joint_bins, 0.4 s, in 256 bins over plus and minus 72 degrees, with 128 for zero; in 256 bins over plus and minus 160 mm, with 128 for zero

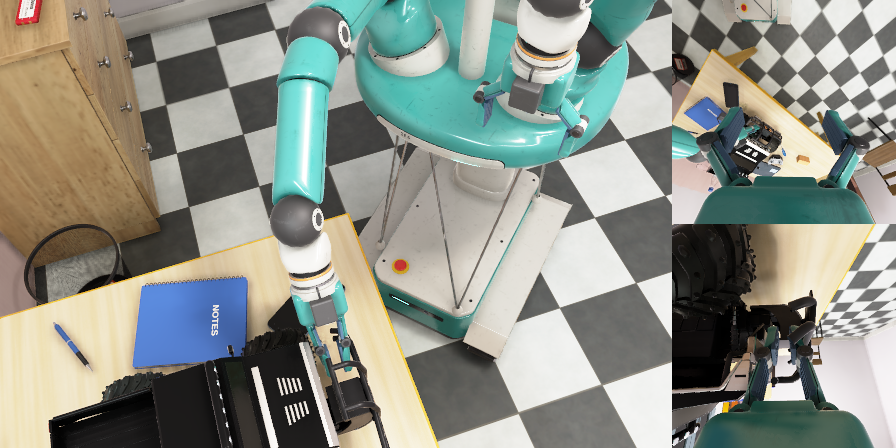R joints -18 69 49 1 37 -35, 719 77 130, 40 43 -81, -74 67 0, 13. L joints -18 12 79 -19 96 17, 430 206 413, 0 0 -100, 0 100 0, 96. Torso joints 503. Camera 1002 325 1083, -43 -33 -84, -50 86 -8

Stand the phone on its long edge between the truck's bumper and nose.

128 124 133 128 128 128 34 133 127 131 136 121 125 149 128
